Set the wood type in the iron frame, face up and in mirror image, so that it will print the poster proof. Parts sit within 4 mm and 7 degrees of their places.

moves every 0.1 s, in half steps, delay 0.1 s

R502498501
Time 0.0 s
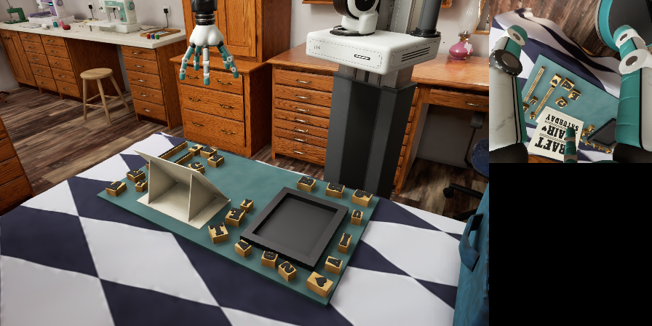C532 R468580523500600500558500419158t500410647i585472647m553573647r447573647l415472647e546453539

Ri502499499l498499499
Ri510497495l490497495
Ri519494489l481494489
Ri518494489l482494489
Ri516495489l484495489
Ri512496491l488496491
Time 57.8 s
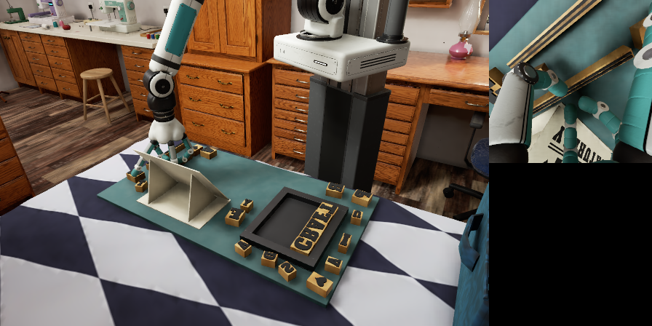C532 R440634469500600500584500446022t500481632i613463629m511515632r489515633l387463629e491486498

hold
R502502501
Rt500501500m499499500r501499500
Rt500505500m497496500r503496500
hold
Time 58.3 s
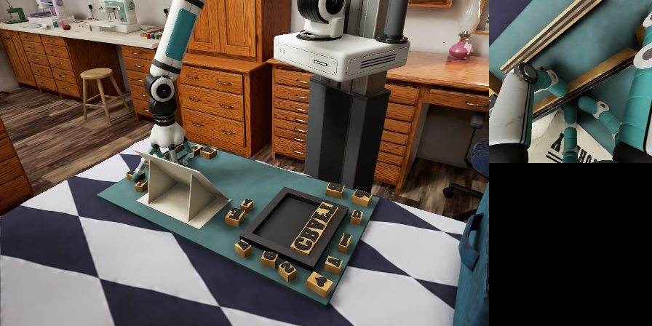C532 R440636469500600500584500446021t500481632i613463629m511515632r489515633l387463629e490488497

Rt500504500m497496500r503496500
Rt500504500m497496500r503496500
Rt500504500m497496500r503496500
Rt500499500m497496500r500499500
R500498503t500501498i499500501m499499498r501498498l502500501
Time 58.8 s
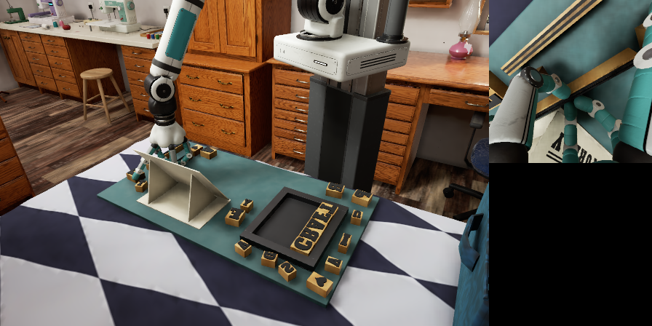C532 R440636469500600500584500446010t500486633i613463629m507510634r493510634l387463629e490488497

Rt500502497i495502505m499498497r501498497l505502504
Rt500504498i494502505r502498498l506502505
Ri494502505l505502504
Rl504501504
Ri495502504r502497498l504501504
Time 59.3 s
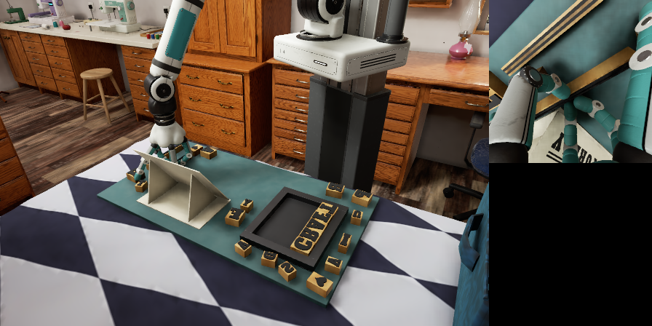C532 R440636469500600500584500446010t500486633i606466635m507510632r493510633l393465634e490488497

Ri495502504l505502504
R502492501l503501502
R502482501
R503464507l502500501
R508450513i499500500l503501502
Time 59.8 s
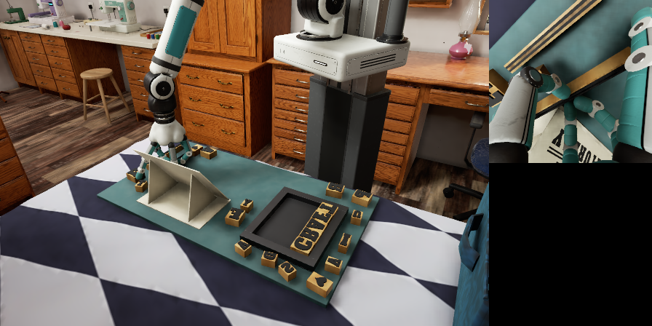C532 R440632469500600500584500446010t500486633i601467639m507510633r493510633l397467637e491486498

R519448528
R534452534
R555450512i499500501
R574444479498500499500
R586436446497500498500
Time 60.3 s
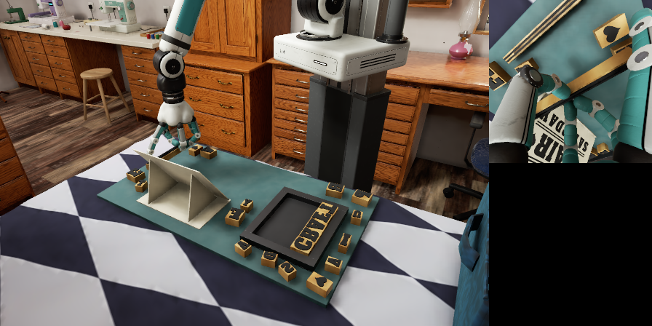C532 R449620473500600499584500446010t500486633i601467639m507510633r493510633l400467639e498475502

R588432428
R590432419498500496500
R591436417495500497500
R591446417495500497500
R590460419495500497500
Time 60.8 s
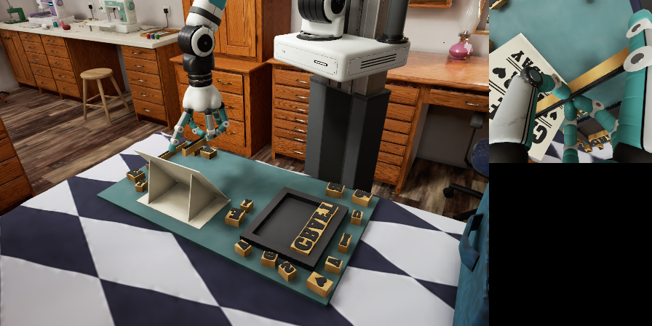C532 R473603453501600496584497446010t500486633i600468640m507510633r493510633l400467639e516461498

R590480419
R590496419495500497500
R591512417
R591524417495500497500
R590544419
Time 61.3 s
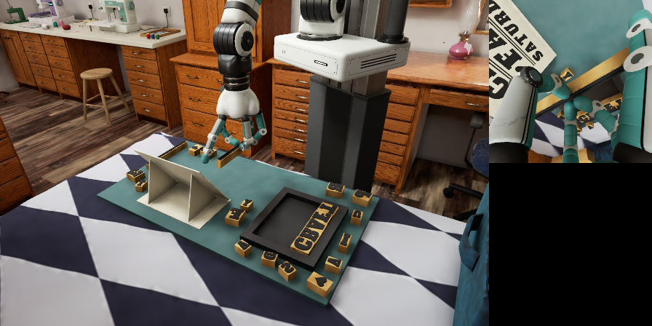C532 R499602428503600493584494446010t500486633i600468640m507510633r493510633l400468639e530461488

R590558419494500498500
R590568419
R589568421494500498500
R583564424
R574556435495500497500
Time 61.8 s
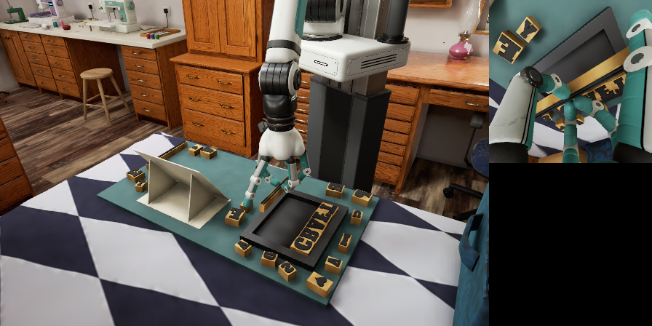C532 R520618408504599491584492446010t500486633i600468640m507510633r493510633l400468639e536471473

R550538454
R526520477i500500499m499498499
R510506493
hold
hold
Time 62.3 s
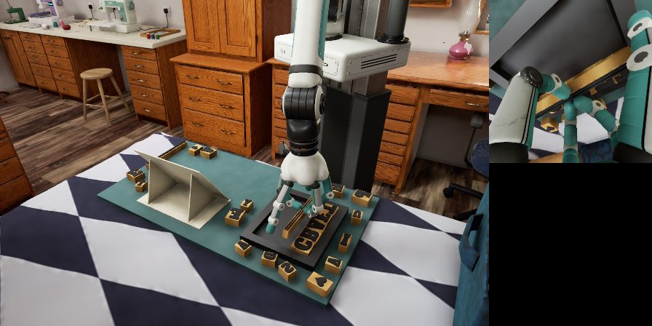C532 R530625399505599489584490446010t500486633i599468639m507510633r493510633l400468639e541480464

hold
hold
R493496510500506500500
R485494521500518500500
R466492544502542501500
R445488567504564501500
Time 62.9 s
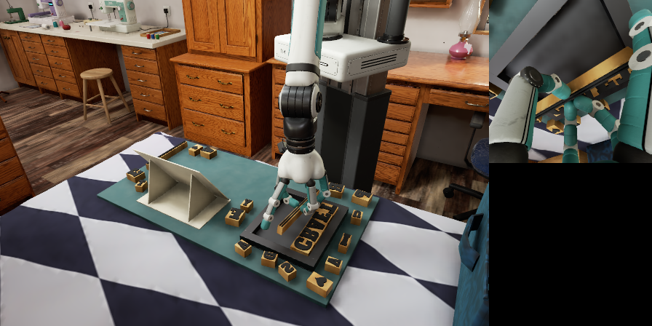C532 R526625403503599489575490434010t500486633i599468639m507510633r493510633l400468639e539478466

R430488585504582501500
R425488591503590500500
R424494596502594501500
R423500595500594503500
R424506593500594503500
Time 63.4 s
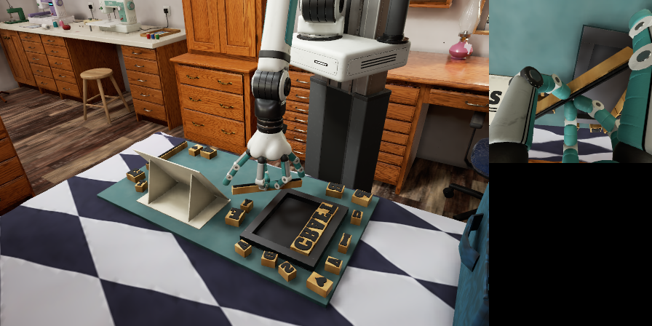C532 R506623427495600492504492400010t500486633i599468639m507510633r493510633l400468639e530471476

R426508590498590503500
R438512576498574503500
R457518557498554503500
R478530531500530503500
R491538513500512503500m499499499r501497498
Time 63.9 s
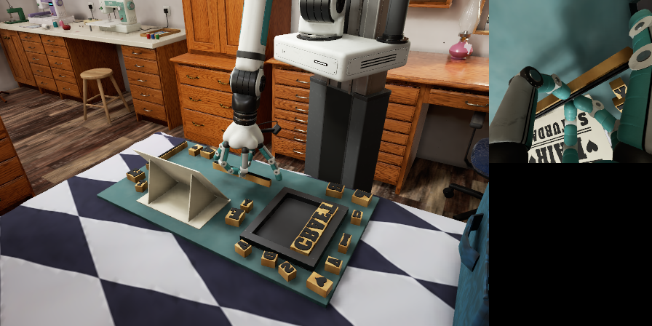C532 R492627444489599494449490415010t500486633i599468639m507510633r493510633l400468639e522471481

R498532503t500501500m499500500r500499500
R500520503t500499500m501500500r500501500
R502508501m501501500r500501500
Rt500498500r499501500
Rt500497500i504499498m502503500r498503500l496499498
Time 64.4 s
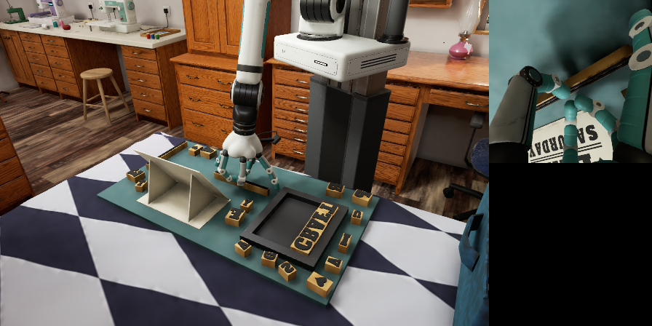C532 R492634444488599495447489416011t500486633i599468639m508511633r493511633l400468639e519476477

Rt500497500i508498495m502503500r497504500l492497494
Ri508497494m502503500r498503499l491497493
Ri508497493l495498496
Ri506498495l496499496
R500492503t500498500i505498496m501501500r499501500l496499497
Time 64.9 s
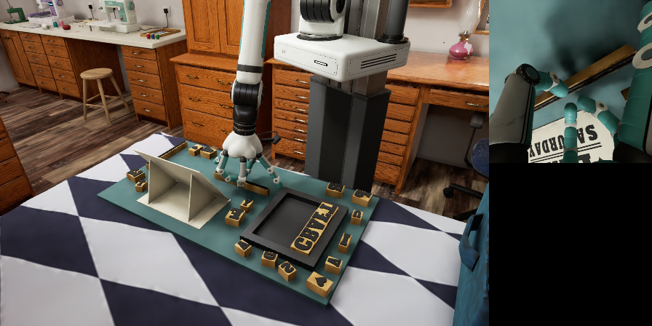C532 R492634444488599495447489416019t500482633i608465633m510514633r490514633l393465634e519476477

R500484503i502499498l495499496
R502472501500502497500t500499500i504499497l496499496
R500464503502502494500
R499472504505502489500l499499498
R498484503506502485500l498499498
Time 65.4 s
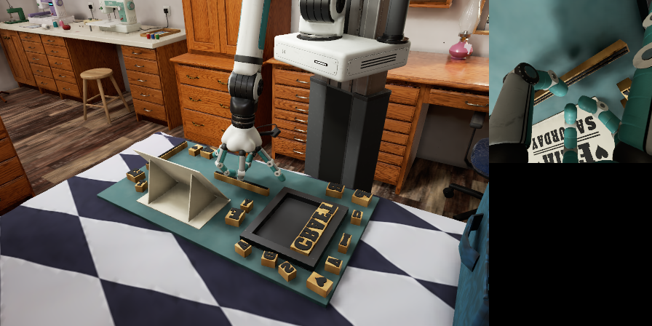C532 R492628445491599496446492416021t500481633i613463629m511515633r489515633l390465632e520472480

R499494502506502485500l498499498
R500498503504502491500
Rl496499496
R502498504501500498500
hold
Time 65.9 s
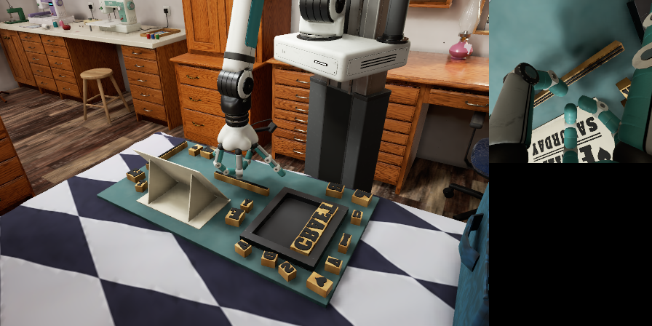C532 R492627445499600500445500417021t500481633i613463629m511515633r489515633l391465632e518473481

hold
R500504503
R500514503500498500500
R500528503
R500538503499496502500
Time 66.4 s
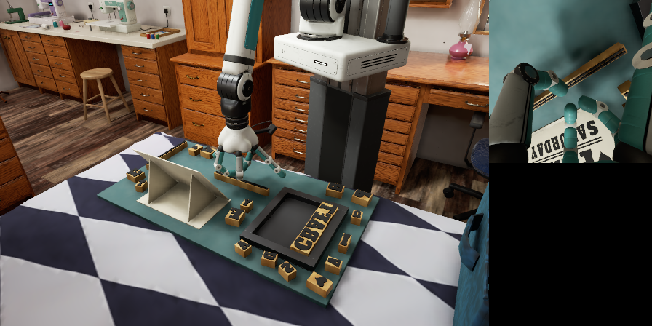C532 R492630445500600500445500416021t500481633i613463629m511515633r489515633l390465632e517475479

R500534503
R500520503
R500508503498500499500
hold
hold
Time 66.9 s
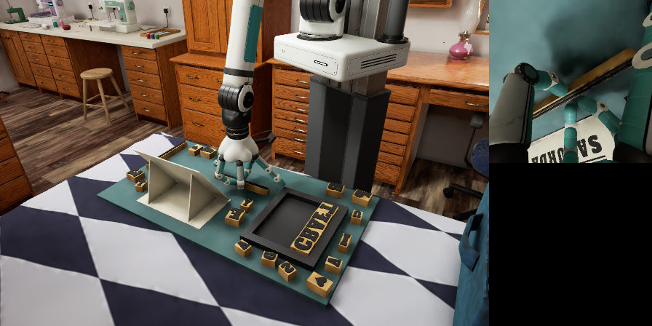C532 R492636445500600500446500416021t500481633i613463629m511515633r489515633l390465632e515479477

Rt500502500m499498500r501498500l497499497
Rt500505500m497496500r503496500
Rt500505500m497496500r503496500
Rt500505500m497495500r503496500
Rt500505500m497495500r503496500
Rt500501500m498497500r503496500
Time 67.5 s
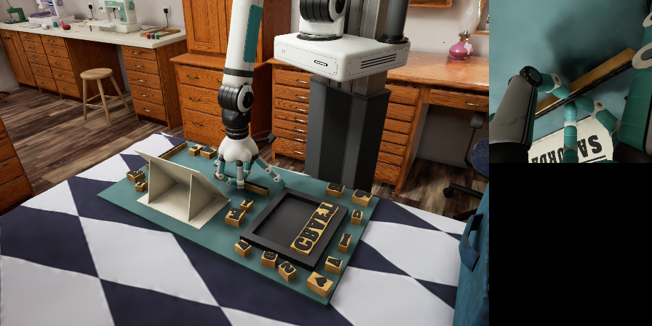C532 R492636445500600500446500416012t500486633i613463629m508511633r492511633l390465632e515479477

Rt500502498i499500501m499498498r501499498
Rt500503497i497501503m498497496r501498497l499500499
Ri495502504l501500501
Ri495502505l502501502
Ri496501504m499497498l502500502
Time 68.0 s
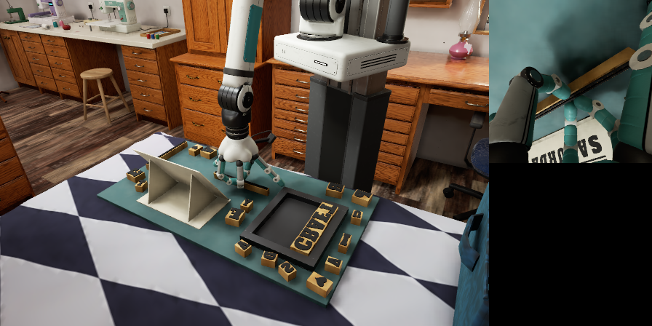C532 R492636445500600500446500416010t500487633i609464632m507511633r493511633l392465634e515479477

Ri494502505
Ri497501503l502500501
R502496501
R502490501l502501501
R500482503l504502503
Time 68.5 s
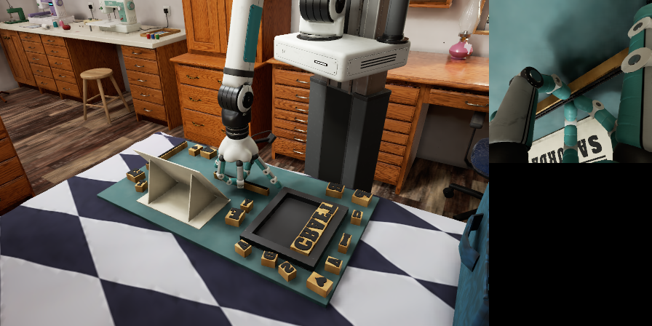C532 R492636445500600500446500416010t500487633i604466637m507511633r493511633l395465636e515479477

R502466501500498500500l505502504
R507454493500492500500
R524454473498472499500
R542464451496450499500
R559476431496430499500
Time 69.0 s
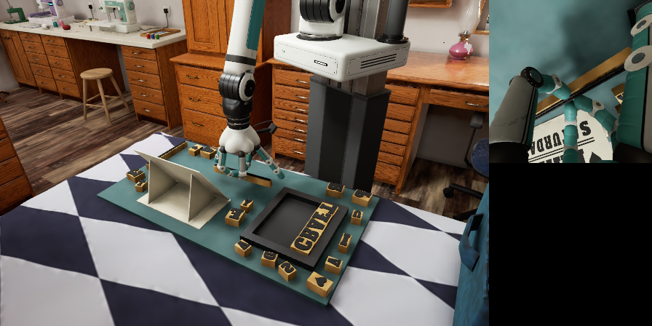C532 R495627441500600499459499409010t500487633i605466636m507511633r493511633l400467639e521472479

R571482418493418500500l499500499
R576490414493412500500
R577494413490410500500
R577498413489410502500r500497498l501500500
R574502413490410503500
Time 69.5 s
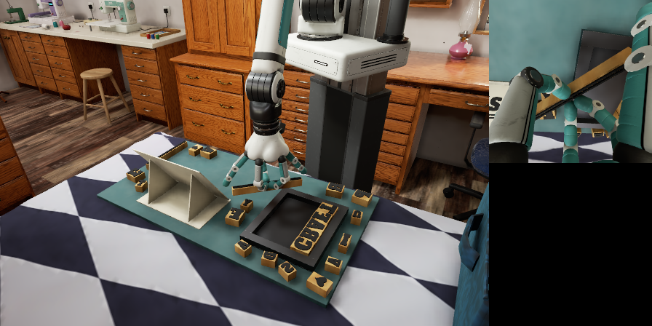C532 R514624418503600494534493406010t500487633i605466636m507511633r493511633l399468639e533474471

R570506420490416503500
R561506428490428503500
R541504453492452504500
R522500476496474502500
R509498491497488500500
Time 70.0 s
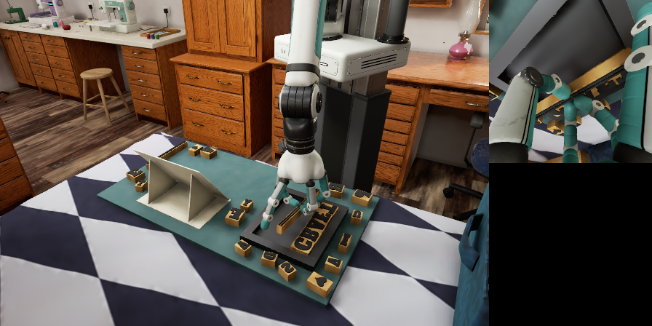C532 R529625400504599490581490442010t500487633i605466636m507511633r493511633l401468639e540480465

hold
R499498504498500499500
hold
hold
R500502503500502503500
